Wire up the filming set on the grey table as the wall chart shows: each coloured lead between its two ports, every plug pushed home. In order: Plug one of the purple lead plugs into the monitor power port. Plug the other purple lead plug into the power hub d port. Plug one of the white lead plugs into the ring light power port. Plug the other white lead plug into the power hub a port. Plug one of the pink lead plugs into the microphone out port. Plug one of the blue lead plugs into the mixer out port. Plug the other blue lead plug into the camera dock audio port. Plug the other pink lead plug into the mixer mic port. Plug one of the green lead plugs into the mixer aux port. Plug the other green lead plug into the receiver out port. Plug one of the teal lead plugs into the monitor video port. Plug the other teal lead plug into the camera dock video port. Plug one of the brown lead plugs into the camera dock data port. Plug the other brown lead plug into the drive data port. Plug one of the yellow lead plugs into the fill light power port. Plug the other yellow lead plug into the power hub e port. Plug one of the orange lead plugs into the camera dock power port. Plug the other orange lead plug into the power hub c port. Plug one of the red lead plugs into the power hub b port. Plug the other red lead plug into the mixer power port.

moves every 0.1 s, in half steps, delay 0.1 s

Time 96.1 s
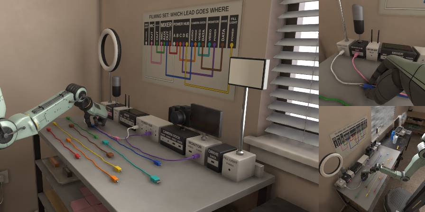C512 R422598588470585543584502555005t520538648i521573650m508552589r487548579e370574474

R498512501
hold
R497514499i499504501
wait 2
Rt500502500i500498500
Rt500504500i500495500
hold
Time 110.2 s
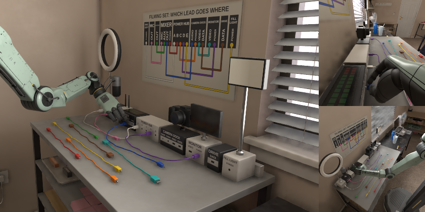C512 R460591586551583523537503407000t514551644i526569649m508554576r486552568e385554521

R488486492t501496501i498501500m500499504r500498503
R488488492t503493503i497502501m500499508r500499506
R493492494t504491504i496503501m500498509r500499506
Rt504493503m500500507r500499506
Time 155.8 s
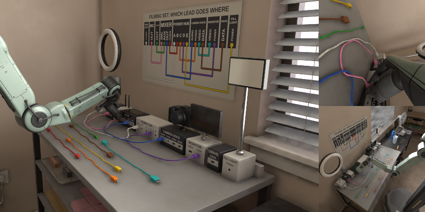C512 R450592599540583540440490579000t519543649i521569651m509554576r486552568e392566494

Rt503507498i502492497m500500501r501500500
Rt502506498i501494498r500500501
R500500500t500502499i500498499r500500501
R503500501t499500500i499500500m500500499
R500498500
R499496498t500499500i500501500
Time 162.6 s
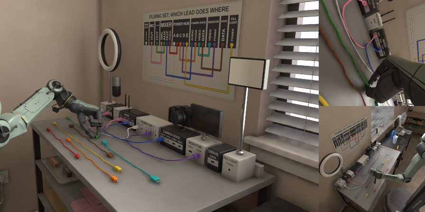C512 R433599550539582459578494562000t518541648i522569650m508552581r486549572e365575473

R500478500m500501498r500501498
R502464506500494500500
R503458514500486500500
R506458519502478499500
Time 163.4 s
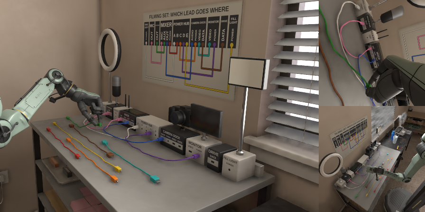C512 R435585557549582471559493581001t519542648i522569650m508554577r486551569e366575474

R506490526502464499500t502511496i502489496
R507494528502464499500t502513496i502488496r500500499
R508496527502464499500
R508500527503462501500
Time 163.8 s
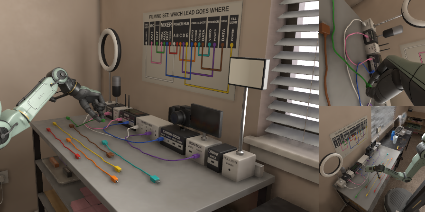C512 R436583564556582487534492594000t519542648i522569650m508554576r486552568e366575472

R508502527503462501500
R510502526503464501500
R511502528503464501500
R509502529500464500500
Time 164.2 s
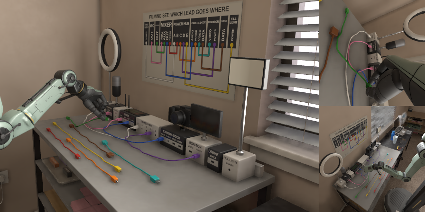C512 R439583570557582504506492599000t519542648i522569650m508554576r486552567e368575472

R509506529500464500500
R511506528503464501500
R512506525503464501500
R515508526501464502500
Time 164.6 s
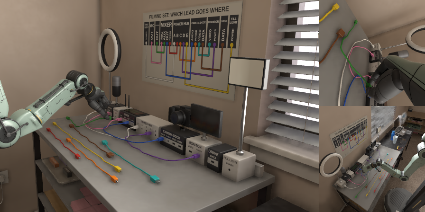C512 R441585577554582520478491597000t519542648i522569650m508554576r486552567e372574476

R519512527501462502500
R524516527501464502500
R528520528501468502500
R529522525500476500500
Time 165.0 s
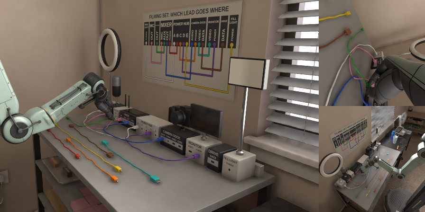C512 R445588584545582534452491587000t519542648i522569650m508554576r486552567e380572482

R529524523500488500500
R520518518
R509508507
R502500499500500500500t502510497i501490496
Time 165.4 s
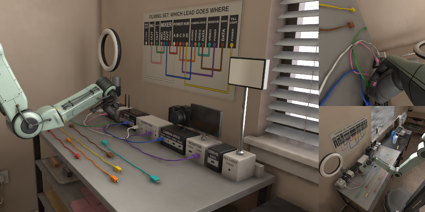C512 R450592589542582538445491583000t519542648i522569650m508554576r486552567e387569487

R499498498t501506499i500494498m500500499
Rt501504499i500496499m500499500
Rm500500501r500500501
R501500502500498500500t502506498i501494498
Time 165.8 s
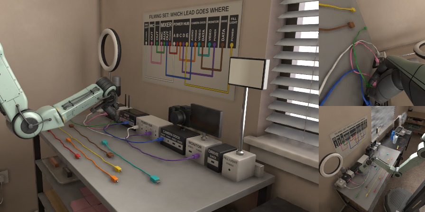C512 R450592589542582538445490583001t519542648i521570650m508554576r486552567e387569487

R506502504500496500500t501507498i501492498
R509502505500494500500
R506500504500494500500m500500499
R507500506500496500500
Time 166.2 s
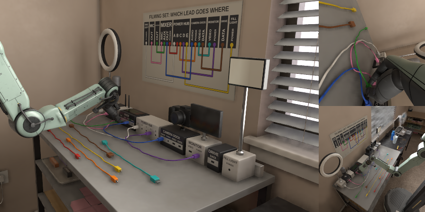C512 R451592590541582539442491581001t519542648i521569650m508554577r486552568e389568488

R509500507
R512500508500498500500
R511500506
R509500505t501508498i501492497r500500499
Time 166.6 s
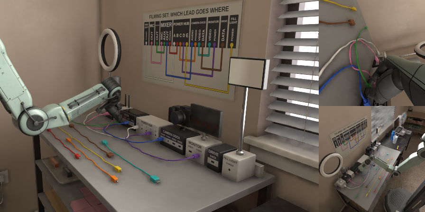C512 R453592591540582540440490580001t520542648i521569650m508554576r486552568e391567490

Rt500510498i502491497
Rt500511497i502489496
Rt499513496i502487496
Rt499514495i502486495
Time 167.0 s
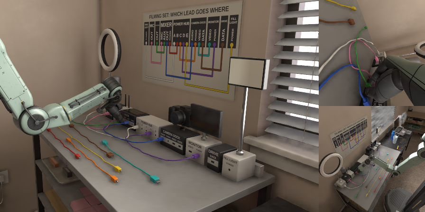C512 R454592592540582540440491580000t521542648i522569650m508554576r486552567e392567490

R505500502t501522492i504478491
R509502505t501526490i505473488
R509502507500502500500t501527489i504472487
R510502509i504472487
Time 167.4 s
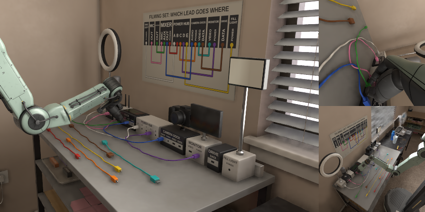C512 R455592592540583539441491580000t520543648i522569650m508554576r486552567e392566491

R512500508502502499500
R513500510502504499500
R515502511
R518502512
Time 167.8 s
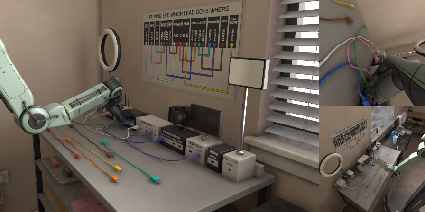C512 R455592593540583539442490581000t521543648i522568650m508554576r486552567e393566491

R520504512t502527489
hold
hold
hold
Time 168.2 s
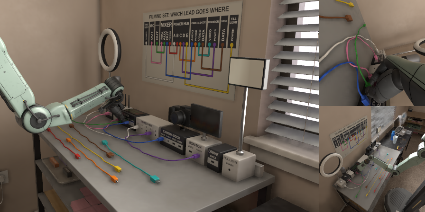C512 R456592593540583539442490581000t521543648i522568650m508554576r486552567e394566492

R509502505t501525490i505475489
R503502503t501521493i504479492
R500502500501500497500t500518494i503482493
R497502497t500516495i503484494
R497502497t501515495i502485494
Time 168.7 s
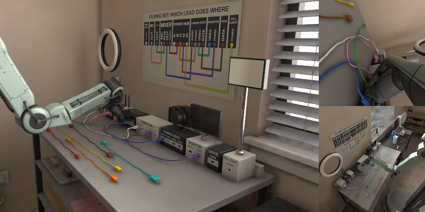C512 R456592593541582540442490581000t520542648i522568650m508554576r486552567e393566491

Rt501512496i502488496
Rt501507498i501493498
Rt502505499i501495499r500500501
Rt501504499i501496499m500500501
R501500502t500502499i500498499
Rt500501500i500500499m500500499r500500499
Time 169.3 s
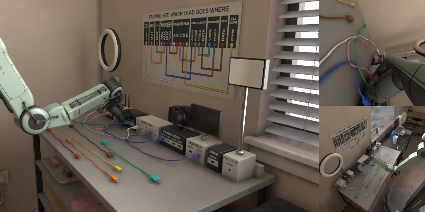C512 R456592593541582540442490581002t520541649i522569650m508554576r486552568e392566491

R500498500t500500499m500500499r500500499
R500496500t500499500i500501500
R497494499
R494490496t500498500i499502500
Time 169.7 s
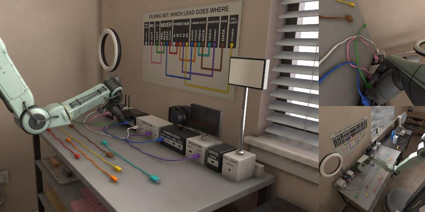C512 R455592593541582540442490581004t520540648i522571650m508554576r486552567e392566491

R491486493
R490484491t500499500i499503500m500500502r500499502
R487484490i500502500m500499506r500499506
R484486491498500501500m500499505r500499506
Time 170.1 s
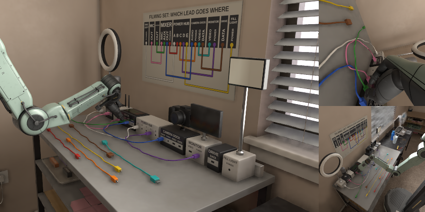C512 R453589591542582540442490581006t519538648i521573650m508554577r486551568e391567490

R475488501495504504500m500499508r500499507
R467492513493512509500m500500505r500499506
R458494519490520513500m499501505r500498505
R452492521489522515500m500500503
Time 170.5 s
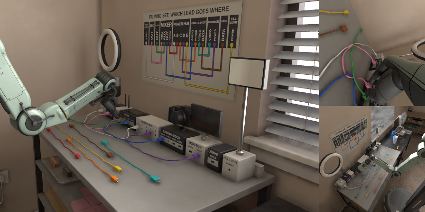C512 R447587592540585533448491585006t519538648i521574650m508552585r486549577e389568490

R455492522490524517500m500500503r500499502
R457492521490528517500
R459494521488528520500m500500502
R462496519491528521500
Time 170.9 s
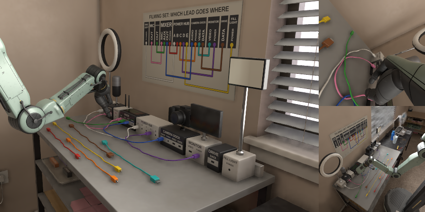C512 R437585596533593518467493594006t519538648i521574650m508553588r486548580e386567494

R464496517493528520500
R465496516494528522500
R467496515494528522500
R469498514495526521500
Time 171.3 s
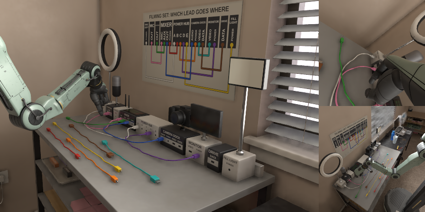C512 R428585599520598507490495599006t519538648i521574650m508552589r486548580e385566499

R471498514498528522500
R470498512498528522500
R470498512500528522500
R470500512503528523500
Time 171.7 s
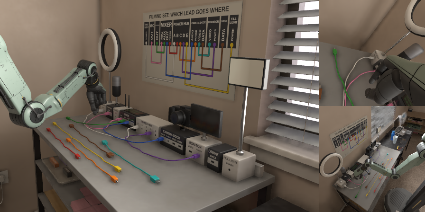C512 R421585602504600502512497599006t519538648i521574650m508552589r486548580e383565502

R470502512503528523500
R470500512503528523500
R468500511504528522500
R467502509506528519500
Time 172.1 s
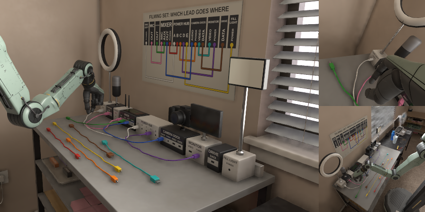C512 R413585605487599505534499594006t519538648i521574650m508552589r486548580e381565502

R469504508507528519500
R467506509508528520500
R463504510510528520500
R461504511512528519500
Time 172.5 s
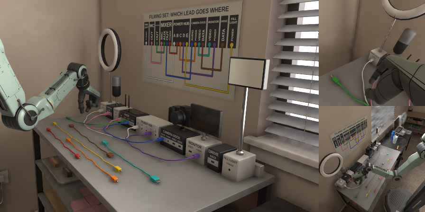C512 R405585608474595515554501584006t519538648i521574650m508552589r486548580e378567499

R457506511512528519500
R455508511512528519500
R453508512512526515500
R451510513511522513500
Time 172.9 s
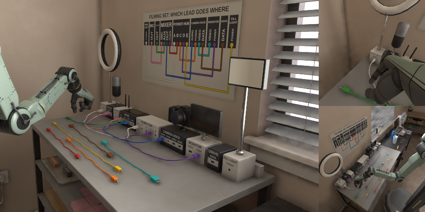C512 R395586611466589530571503571006t519538648i521574650m508552589r486548580e373570495

R454508514507514508500
R459506512503506503500
R477504507501502502500
hold
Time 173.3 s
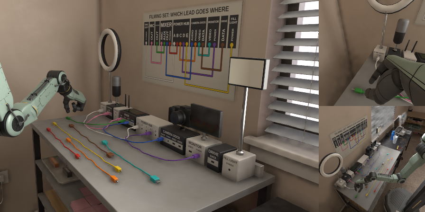C512 R386588614465586538577503564006t519538648i521574650m508552589r486548580e368571492

R500498500
R500498500
hold
hold
R491510510
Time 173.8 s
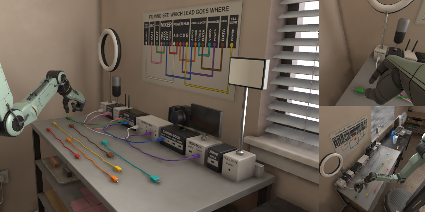C512 R386588614465586538577503564006t519538648i521574650m508552589r486548580e368571492

R480522521
R478526526502502499500
R479528523
R484528515
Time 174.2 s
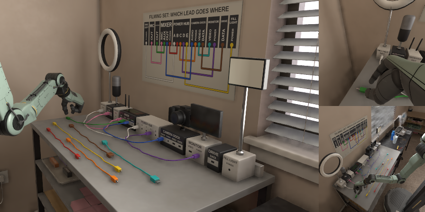C512 R383592618465586538577503564006t519538648i521574650m508552589r486548580e367570493

R494528507
R499522503501500502500
R500516500
R500508500
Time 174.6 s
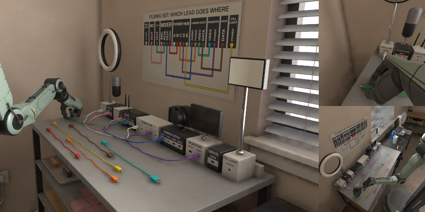C512 R380598621465585538577503564006t519538648i521574650m508552589r486548580e367570494

hold
hold
Rt500503500i500498500
Rt500504500i500496500
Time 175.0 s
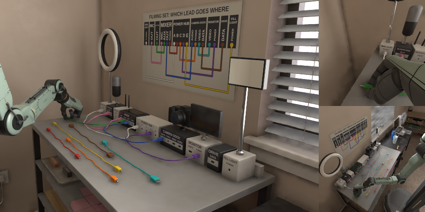C512 R380599621464585539577503564006t520538648i521574650m508552589r486548580e367570493

Rt500504500
Rt500504500i501496500
Rt500502499i500498499
Rt500507498i501493498m500500498r500501498
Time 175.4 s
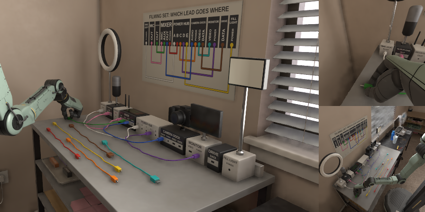C512 R380599621464585539577503564001t520541649i522571650m508552589r486548580e367570493

Rt501511496i502489496m500500496r500500496
Rt500507498i501494498
Rt500505499i501496499m500500496r500500496
Ri500496499m500500496r500500497
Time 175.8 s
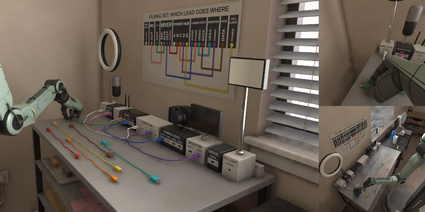C512 R380599621464585539577503564000t520542648i522570650m508553586r486548576e367570493

Rm500500496r500500497
Rm500500496r500501497
hold
R500492500m500500497r500501497
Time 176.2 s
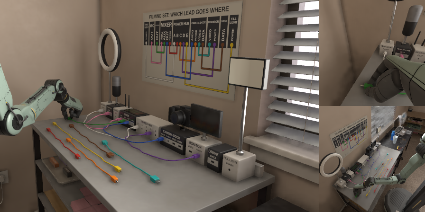C512 R380599621465585539577503564000t520542649i521570650m508553580r486549572e367570493

R500478500
R506464498502506499500t500506498i501494498m500501498r500501498
R516454492502514499500
R523454487500520500500
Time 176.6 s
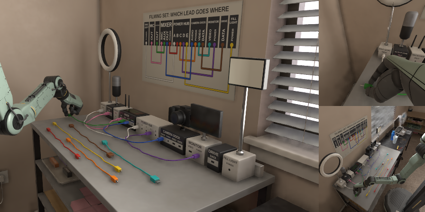C512 R382592620467585541580503559001t520542648i521570650m508554578r486550569e367570494

R527460487500528500500i501494498r500501500
R529468486500534500500t501508498i501492498m500500499r500501499
R530476484499536498500t501509497i501491497
R533484480499536498500t501511497i501490497
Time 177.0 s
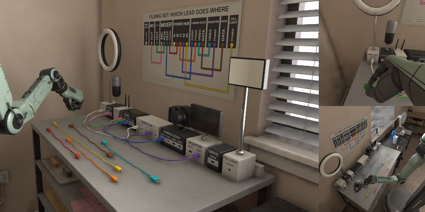C512 R388585617476585547591503541000t520542648i521570650m508554577r486551569e366570495

R534492478500536500500t501512496i502488496m500500499r500500499
R534496478500536500500t501513496i502487496
R532498479499536498500
R531500481499536498500
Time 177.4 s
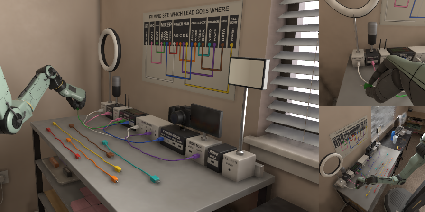C512 R396583612490585552599502515000t520543648i522569650m508554576r486551568e365570495

R533502480499536498500t502513496
R537502479499536498500
R537500479497536499500
R536500482497538499500
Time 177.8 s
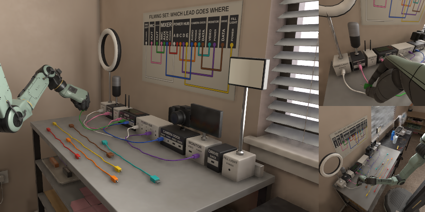C512 R404583608505585553599502488000t520543648i522569650m508554576r486551568e364569497

R533502485499538498500
R532504487499536498500
R532500489500536500500
R531502492498536501500t502511497i502489496
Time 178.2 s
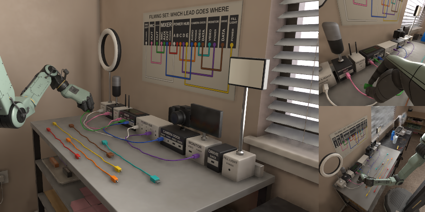C512 R412584604520585549592501460000t520543648i522569650m508554576r486551568e365567503

R528502495497536499500t501509498i501491497
R530504499499536498500t501511497i502489496
R530506501500536500500t501510497i501491497
R534508504498536501500t501512497i501490497
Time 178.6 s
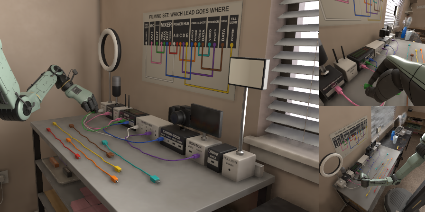C512 R420585603533585542577501436000t520542649i522569650m508554576r486551568e366562512

R538510509497536499500t501513496i502488496
R542516514497534499500
R542520520500530500500
R539522521500522500500i502487495
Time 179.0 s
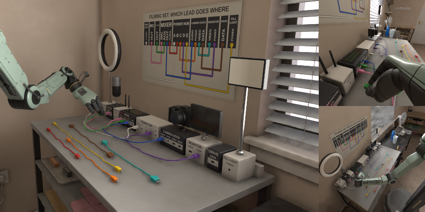C512 R429588605544585530557499418000t520543648i521570650m508554576r486551568e370554524

R532522522500512500500
R521518515
R509508507501500502500
Rt502511497i502489497
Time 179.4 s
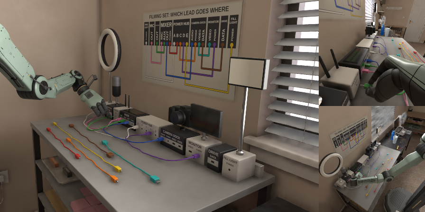C512 R435592608546585526550500413000t520543648i522569650m508554576r486551568e375545534

Rt501506498i501494498m500500499
Rt501505499i501495499m499500500
R502500499t501506498i501493498
R503500501503500503500m500500501
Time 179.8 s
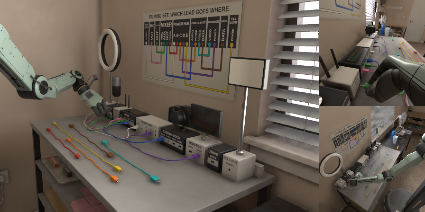C512 R435592608546585526550500414001t520542649i522570650m508554576r486551568e375545534

R503500503506500504500
R505500502505500502500
R504500500503500503500
R503500501504500505500
